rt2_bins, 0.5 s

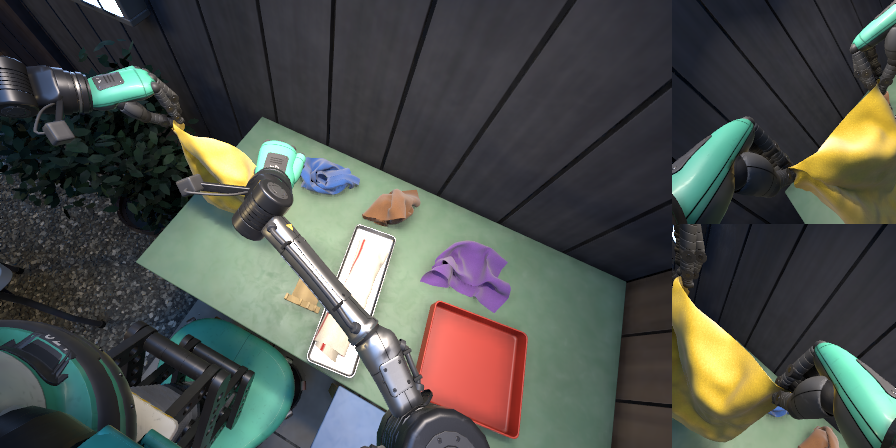R 502 -63 1059, 22 24 -95, 91 29 29, 0, tips 16 41 125, 24 50 126, 4 48 126, -12 47 122, -27 49 109. L 502 151 1097, 33 -21 -92, -82 42 -39, 0, tips 14 -39 125, 18 -51 126, 3 -48 126, -13 -47 121, -28 -48 110. Base. Camera 238 -305 1560, 41 15 -90, 45 -89 5

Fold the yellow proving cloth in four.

0 133 123 143 107 105 113 255 128 128 128 128 128 128 128 128 128 128 128 128 128 128 128 132 129 116 133 131 167 255 128 128 128 128 128 128 128 128 128 128 128 128 128 128 128 128 128 128
